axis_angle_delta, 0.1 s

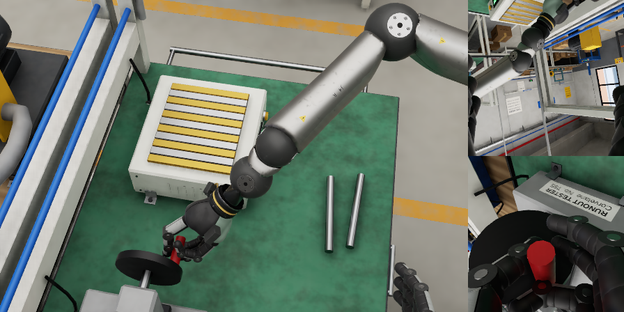R 751 51 210, 57 43 -70, -77 -1 -64, 5, tips 0 -11 145, 23 10 147, 0 12 147, -23 -22 97. L 427 207 526, 62 -61 -50, 77 59 23, 126, tips 0 76 145, 23 -74 147, 0 -74 147, -23 -74 147. Camera 528 495 1287, 12 -53 -84, -98 -19 -1

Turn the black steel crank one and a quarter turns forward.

right position: -0.1 0.0 -1.0; gripper: 0.0; thumb: 0.0 0.2 0.0; index: 0.0 0.0 0.0; middle: 0.0 -0.2 -0.1; ring: 0.0 0.0 0.0
left position: 0.0 0.0 0.0; rotation: 0.69 -0.66 0.30 0.1
